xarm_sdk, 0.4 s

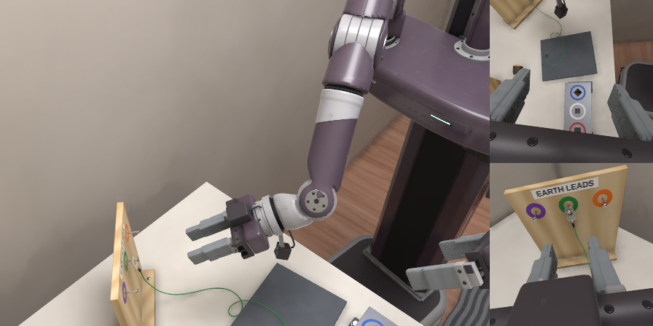R 647 -45 212, 81 -45 -37, -49 -87 0, 40. L 432 257 308, 24 -64 -73, -96 -6 -27, 94. Base. Camera 871 377 853, -45 -57 -69, -79 62 0
right.set_servo_cartesian([647.3, -45.4, 211.7, -179.7, -68.3, -29.6])
right.set_gripper_position(360)
left.set_servo_cartesian([431.5, 257.3, 308.4, -159.7, -38.8, -99.5])
left.set_gripper_position(850)
base.move(0.0, 0.0, 0.0)

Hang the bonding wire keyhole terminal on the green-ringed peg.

finish()
